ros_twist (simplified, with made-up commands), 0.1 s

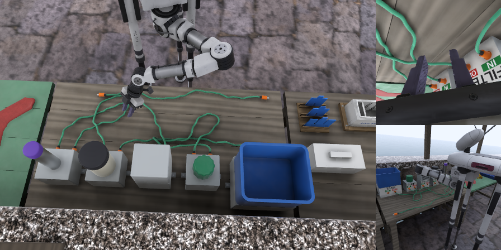R 548 -281 929, 23 -45 -87, 90 44 1, 34. Base. Camera 1189 -168 2139, -38 12 -92, 26 97 2

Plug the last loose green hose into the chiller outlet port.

twist: {linear: {x: -0.186, y: -0.117, z: -0.029}, angular: {x: 0.06, y: -0.01, z: -0.68}}
gripper: {position: 0.034}
cmd_vel: {linear: {x: 0.000, y: 0.000}, angular: {z: 0.00}}
